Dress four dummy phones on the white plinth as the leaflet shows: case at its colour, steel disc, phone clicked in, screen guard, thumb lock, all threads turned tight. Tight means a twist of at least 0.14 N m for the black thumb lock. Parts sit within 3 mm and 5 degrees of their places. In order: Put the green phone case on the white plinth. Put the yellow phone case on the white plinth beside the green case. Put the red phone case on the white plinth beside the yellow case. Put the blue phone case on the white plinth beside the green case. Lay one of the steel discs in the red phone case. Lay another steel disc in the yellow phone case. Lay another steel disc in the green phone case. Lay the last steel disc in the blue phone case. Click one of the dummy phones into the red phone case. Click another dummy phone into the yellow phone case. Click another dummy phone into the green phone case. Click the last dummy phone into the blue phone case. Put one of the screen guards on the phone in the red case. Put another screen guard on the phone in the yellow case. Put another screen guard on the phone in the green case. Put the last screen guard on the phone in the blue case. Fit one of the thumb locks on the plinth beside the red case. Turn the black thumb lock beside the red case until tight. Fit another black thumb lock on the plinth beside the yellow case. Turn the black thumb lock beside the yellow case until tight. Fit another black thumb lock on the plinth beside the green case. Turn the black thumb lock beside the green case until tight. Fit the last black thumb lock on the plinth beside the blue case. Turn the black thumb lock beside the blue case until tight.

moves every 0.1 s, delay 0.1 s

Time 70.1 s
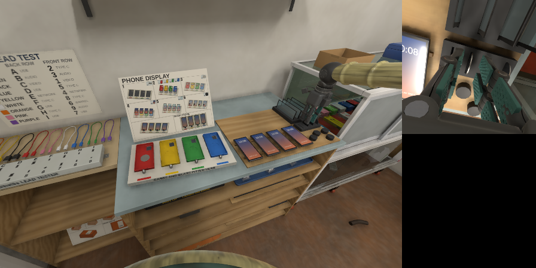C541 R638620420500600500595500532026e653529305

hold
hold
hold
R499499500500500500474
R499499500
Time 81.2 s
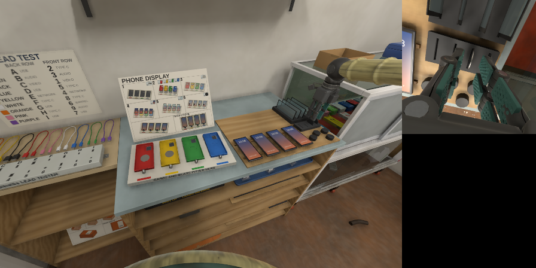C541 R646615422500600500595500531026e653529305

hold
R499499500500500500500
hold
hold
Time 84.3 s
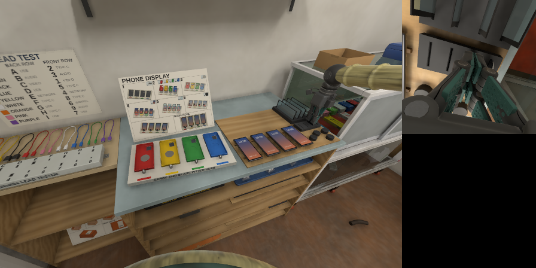C541 R646618423500600500595500531001e653530305

R464481488501500497500e498482491
R451487485501501496500e494479493
R445494483501501496500e491480497
R444499483501501496500e489481500
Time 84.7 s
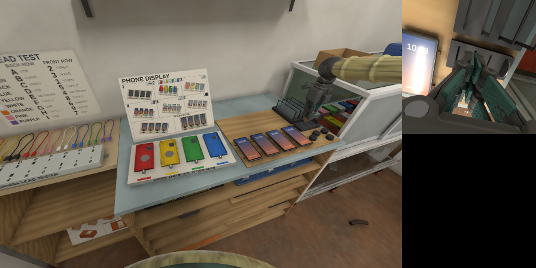C541 R630612418505600502595495530001e651521302

R444500483501501496500e486481503
R443500483500501497500e484481505
R444499483501501497500e481481507
R444499483501501496500e478480509
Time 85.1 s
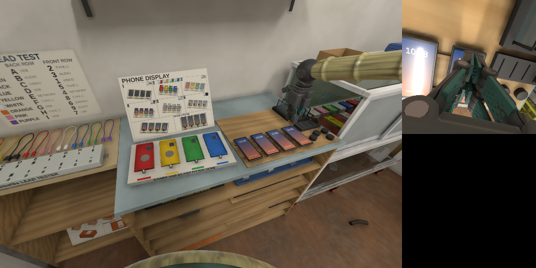C541 R606612411511599504595489529001e644513304

R444499483501501496500e475481511
R444499483501501496500e472480513
R444499483501500496500e470480513
R444499483501500497500e467481515
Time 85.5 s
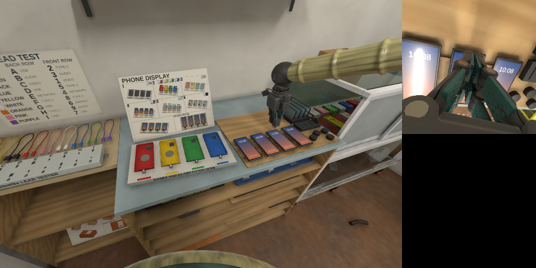C541 R582612403518598506594482527001e632504309

R443500483500501497500e464482515
R444500483500501496500e461483516
R444500483501501496500e459484515
R444499483501501496500e457484515
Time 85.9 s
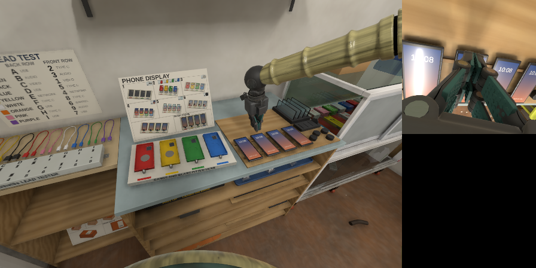C541 R558612396524597506593476526001e615496316

R444499482501501496500e455486515
R444499483501501496500e453487514
R444500483501501497500e451489512
R444500483501501497500e450491511
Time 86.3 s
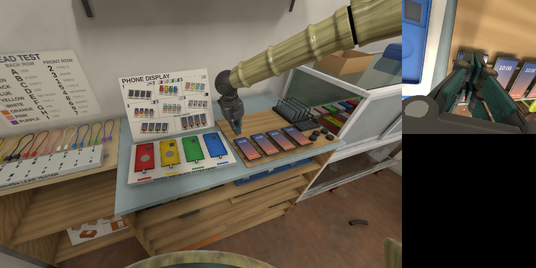C541 R534612388530595508592469524001e594490322

R444500483501501496500e449493510
R444499483501501496500e448494509
R445500483500500496500e448496507
R449505484500500497500e450500508
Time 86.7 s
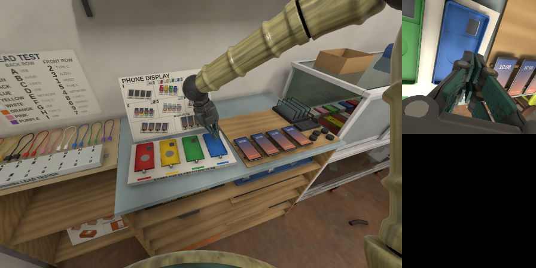C541 R510612381536593509590463523001e571487326

R455511486501501497500e454504508
R468513491501501498500
R480512494
R492506497500500500500
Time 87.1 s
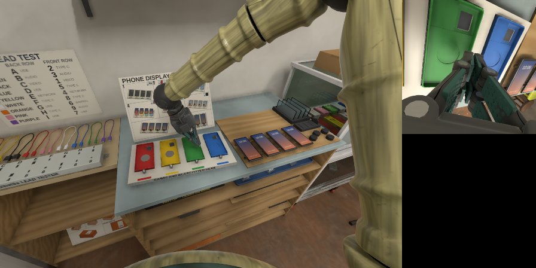C541 R493616375540591509589459522001e555489329

hold
R500500500
hold
hold
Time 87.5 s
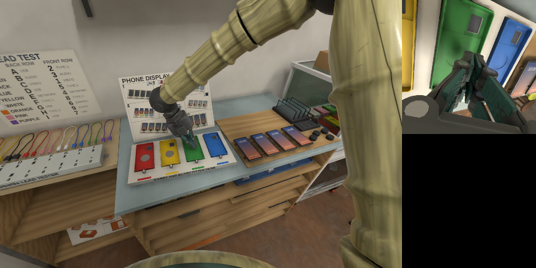C541 R491618375540591509589459522001e554489329

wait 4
R501500500
hold
hold
hold
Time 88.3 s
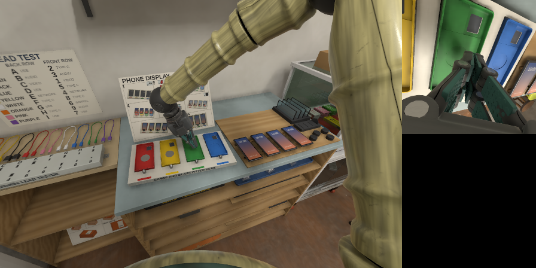C541 R492618375540591509589459522001e554489329

R500503500
R500507500
R499508500
R499506500500500501500
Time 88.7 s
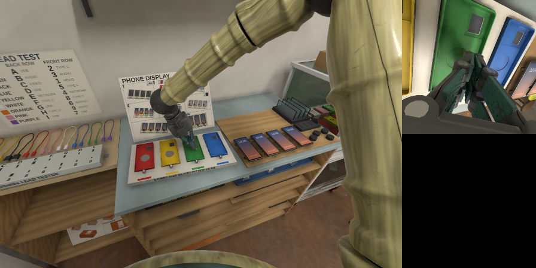C541 R492620375540591509589459522001e553490330

R500503500
hold
hold
R499500500
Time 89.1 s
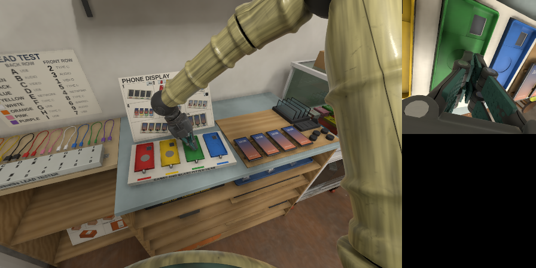C541 R492621375539592509589460521001e554491330

hold
hold
R500500500500500500540
R500500500500500500540
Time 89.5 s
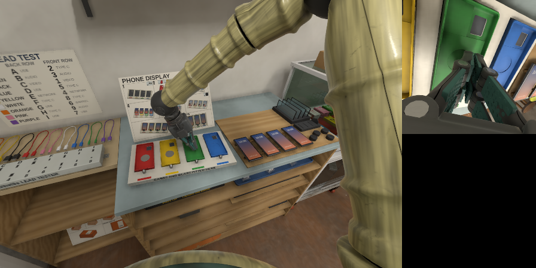C541 R492621375539592509589460521001e553491330

R500499500500500500540
R500499500500500500540
R500500499500500500516
hold
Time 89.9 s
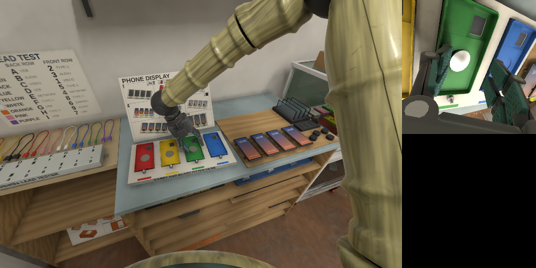C541 R492621375539592509589460521060e554491330

hold
hold
R504489502e510497498
R512479504500500501500e520493493
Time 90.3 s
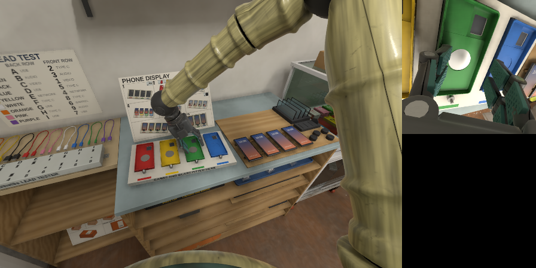C541 R492619375539592509589460522060e555490330

R529478508500499502500e535491491
R545484513499499503500e548494491
R554491517498500504500e555499492
R556497517499500504500e555503492
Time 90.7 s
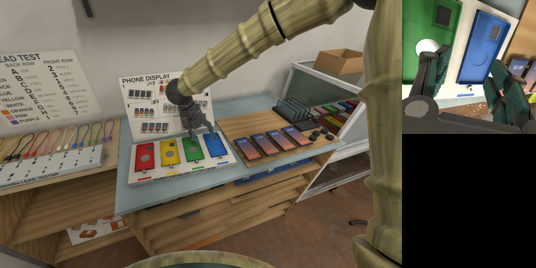C541 R509612381535593508591464523060e574488326

R556499517499499504500e554505491
R556500516499499504466e552507490
R556500517499499503500e550509488
R557500517499499503500e549511487
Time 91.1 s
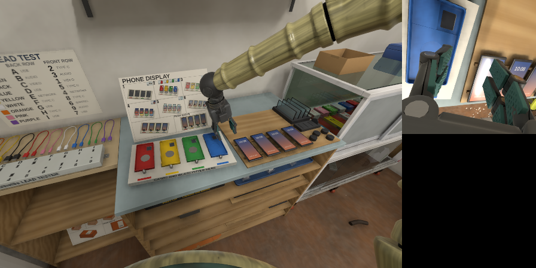C541 R533612388529595507592470525042e597491322

R556500517499499503500e548512486
R556500517499499504500e546513486
R556500517499499504500e544515485
R556500517500500503500e541516484
